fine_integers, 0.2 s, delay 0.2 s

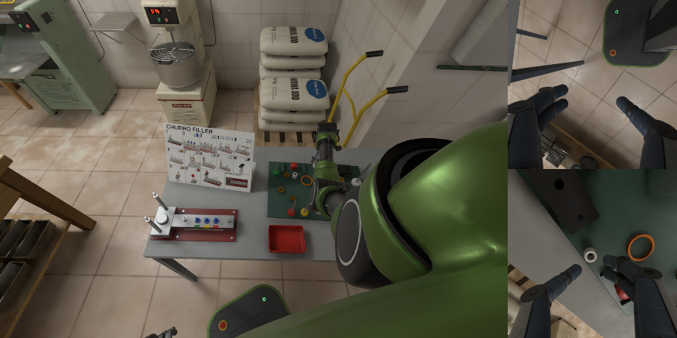R 534 -633 896, -6 9 -99, -51 85 10, 30, tips 0 -24 145, 12 23 147, -12 23 147. L 139 215 898, 27 -2 -96, -96 7 -27, 70, tips 0 44 145, 12 -43 147, -12 -43 147. Base. Head -28 54. Camera 96 -36 1736, 51 -27 -81, -47 -88 0
53386,-63298,89628,8347,-29942,-1571,3025,0,-2413,14522,1151,2323,14671,-1152,2320,14663,13881,21487,89786,-19971,21553,-2980,6971,0,4391,14528,1151,-4290,14652,-1152,-4290,14652,0,0,0,-4874,9494

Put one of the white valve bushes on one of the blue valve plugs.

53299,-63673,89206,8440,-29972,-1395,3025,0,-2339,14513,1152,2305,14661,-1152,2301,14653,13892,21506,89779,-19982,21562,-2987,7035,0,4366,14530,1152,-4328,14653,-1151,-4328,14653,0,7,2,-4872,9494
